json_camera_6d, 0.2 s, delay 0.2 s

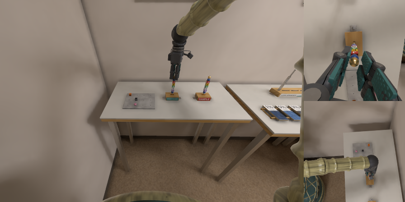R 142 -159 717, 0 79 62, -36 58 -73, 23. Camera 497, 0 -78 -62
{"arm": {"position": [0.142, -0.159, 0.717], "rotation": [0.935, 0.222, -0.278, -0.356, 0.578, -0.734], "gripper": 0.023}}

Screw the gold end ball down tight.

{"arm": {"position": [0.142, -0.160, 0.716], "rotation": [0.866, -0.308, 0.394, 0.500, 0.537, -0.680], "gripper": 0.023}}
